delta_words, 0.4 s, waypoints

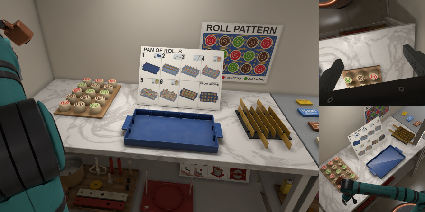R -509 305 666, 0 100 0, -100 0 6, 110. Base. Camera 599, 1 52 85, 100 -2 0

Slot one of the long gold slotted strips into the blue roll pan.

R right 73 down 55 away 4 tipaway 0 close 62 B500500500
